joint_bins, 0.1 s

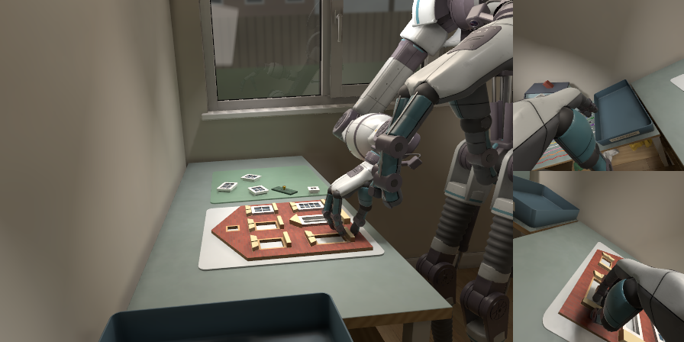R joints 38 19 -70 108 -3 -94 82, 528 72 38, 4 0 -100, 97 -23 4, 13, tips 21 40 153, 30 74 155, 6 75 155. L joints 32 59 -14 103 52 -73 19, 674 483 298, 2 0 -100, -100 0 -2, 119, tips 21 13 152, 30 -130 154, 6 -130 154. Torso joints 570. Base. Camera 977 780 418, -28 -92 -26, -95 30 -5

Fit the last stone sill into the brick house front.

129 128 129 130 129 126 127 38 128 128 128 128 128 128 128 128 128 128 128 128 128 128 128 128 255 128 128 128 128 128 128 128 128 128 128 128 128 128
